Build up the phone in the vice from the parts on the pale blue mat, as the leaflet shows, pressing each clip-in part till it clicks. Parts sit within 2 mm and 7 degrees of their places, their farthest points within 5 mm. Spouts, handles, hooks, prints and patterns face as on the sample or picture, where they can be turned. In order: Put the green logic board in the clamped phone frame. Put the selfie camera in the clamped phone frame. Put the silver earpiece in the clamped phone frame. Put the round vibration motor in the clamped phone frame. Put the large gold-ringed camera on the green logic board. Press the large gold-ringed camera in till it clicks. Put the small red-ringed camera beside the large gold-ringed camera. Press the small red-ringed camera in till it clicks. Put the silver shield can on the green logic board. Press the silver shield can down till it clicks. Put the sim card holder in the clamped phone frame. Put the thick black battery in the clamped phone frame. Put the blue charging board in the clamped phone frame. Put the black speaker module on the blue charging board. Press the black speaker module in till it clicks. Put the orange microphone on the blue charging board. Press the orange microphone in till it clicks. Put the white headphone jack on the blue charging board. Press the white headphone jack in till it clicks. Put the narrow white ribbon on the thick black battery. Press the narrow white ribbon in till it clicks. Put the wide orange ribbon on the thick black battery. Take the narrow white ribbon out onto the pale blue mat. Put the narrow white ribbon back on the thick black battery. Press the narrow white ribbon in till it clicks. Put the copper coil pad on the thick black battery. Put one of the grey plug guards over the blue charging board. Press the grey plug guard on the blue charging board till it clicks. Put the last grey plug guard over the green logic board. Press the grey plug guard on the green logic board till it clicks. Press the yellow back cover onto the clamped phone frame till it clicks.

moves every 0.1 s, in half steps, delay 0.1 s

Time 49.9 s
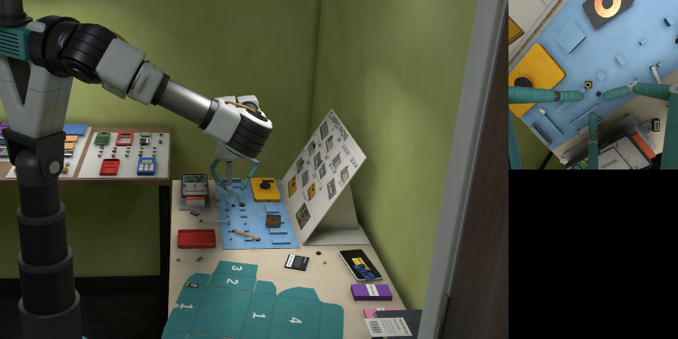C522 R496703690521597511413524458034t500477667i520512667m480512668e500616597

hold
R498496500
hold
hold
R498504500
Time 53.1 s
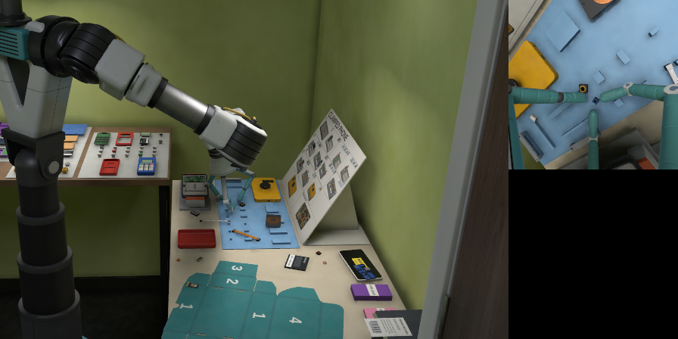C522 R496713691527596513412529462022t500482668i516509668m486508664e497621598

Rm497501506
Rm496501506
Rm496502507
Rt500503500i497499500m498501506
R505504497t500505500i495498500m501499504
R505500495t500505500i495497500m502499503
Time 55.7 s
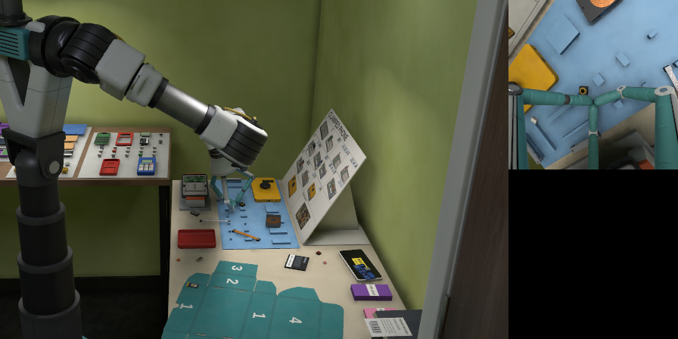C522 R497713690527595512412530462004t500492668i507505667m493504668e497620598

hold
hold
hold
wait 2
Ri502501503
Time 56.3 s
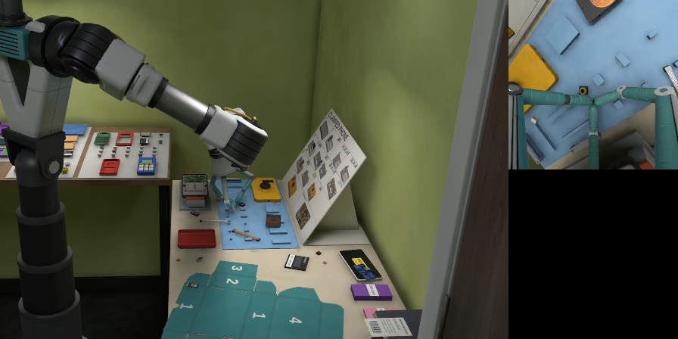C522 R497713690527595512412530462004t500492668i507505667m493505667e497620598

hold
hold
hold
Ri503501502
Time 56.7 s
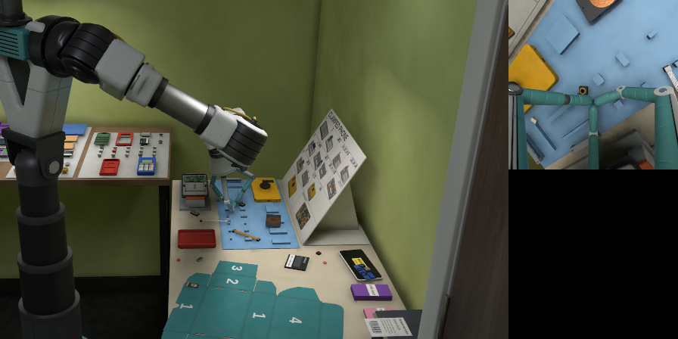C522 R497713690527595512412530462004t500492668i507504667m492505667e497620598

hold
hold
hold
Rt500494500i508505502m495502500
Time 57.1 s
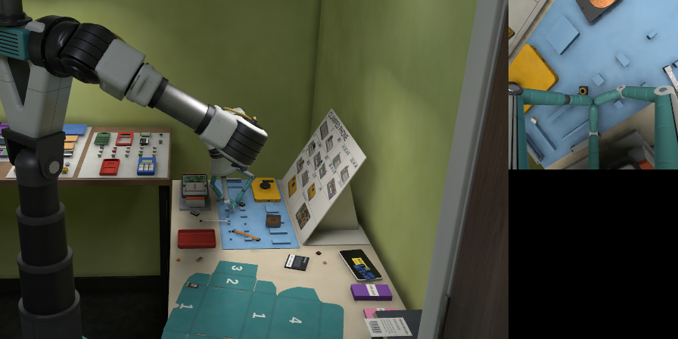C522 R497713690527595512412530462004t500492668i508504667m493505667e497620598

Rt500489500i514509502m490505500
Rt500490500i515510502
Ri511508501
Rt500498500i500500499m496503502
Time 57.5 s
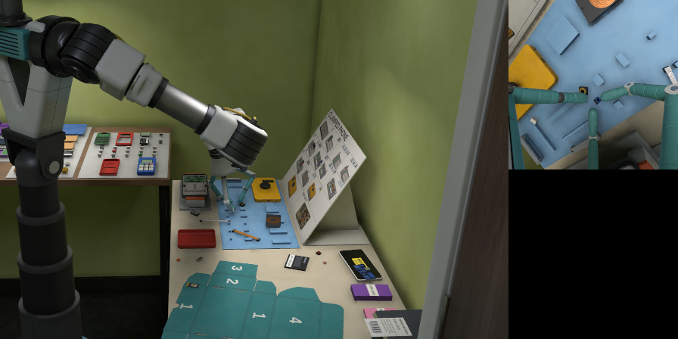C522 R497713690527595512412530462028t500481668i522513669m486508666e497620597

Ri495497498m495503502
Rm495504503
Rm494504503
Ri499499500m494504503
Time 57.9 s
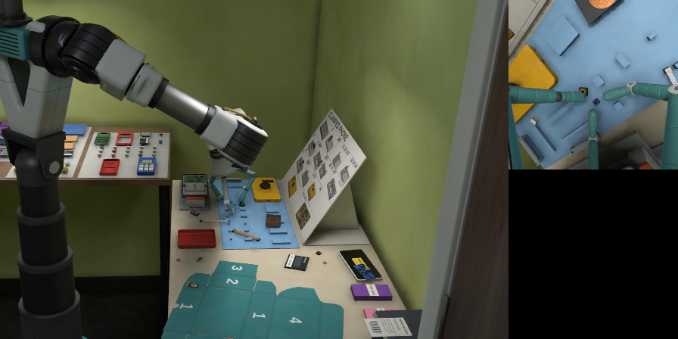C522 R497713690527595512412530462027t500479668i519511667m485508666e497620597

Ri499499500m493505503
R496494501
R496488501m493505503
R493482503m493505503
R491478503
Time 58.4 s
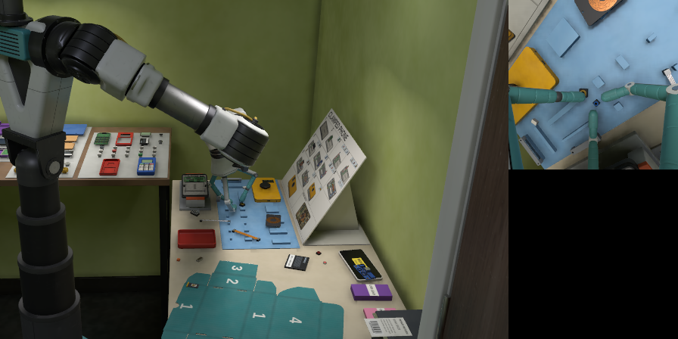C522 R498712690527595512412530462028t500479668i518510667m483510668e497620597

R491478505m494504502
Rm500499500
Rm504497498
hold
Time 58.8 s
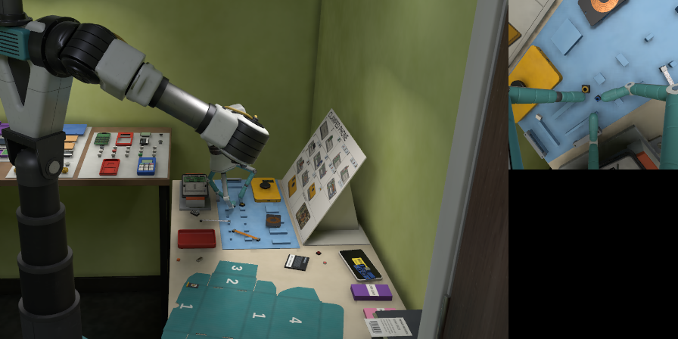C522 R497710690527595512413530462030t500479668i518510667m479512669e498619597

hold
Rm501499500
R496494499t500497500i503502500m498501500
R496486499m498501500
R494482499500496502500i502501500
